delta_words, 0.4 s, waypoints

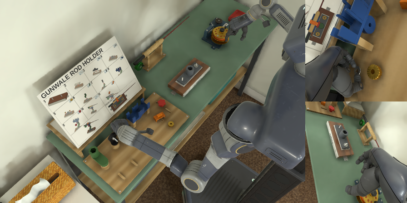R 414 1075 1091, 0 100 0, -100 0 -9, 42, tips 15 8 125, 15 86 126, 6 43 75, -10 40 66, -21 39 60. L -151 1254 639, -22 98 -2, 24 3 -97, 8, tips 17 -30 107, 18 -63 108, 6 -43 68, -10 -40 61, -21 -40 55. Base. Camera 1252, 0 83 55, 100 0 0

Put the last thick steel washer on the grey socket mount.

R left 1 close 1t500500500i500500500m500500500r500500500l500500500 L up 15 near 1 tipright 1 close 8t500496499i500505499m500500497r500499498l500500498 B500500500
